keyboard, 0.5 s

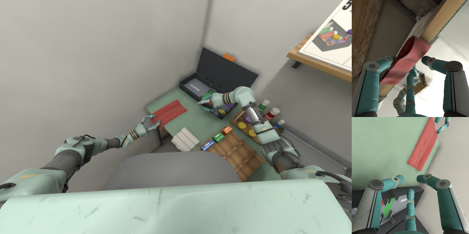R 163 589 487, -66 68 32, -42 -68 60, 32, tips 0 -24 147, 21 12 147, -20 12 147. L -128 694 432, 78 0 63, -57 -44 70, 50, tips 0 36 145, 27 -16 144, -28 -16 145. Base. Head -3 56. Camera 1492, 0 83 55, 100 0 0

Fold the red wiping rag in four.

L> a5 r3 s4 x6 thumb 0 -10 -1 index -10 6 -1 middle 10 6 -1
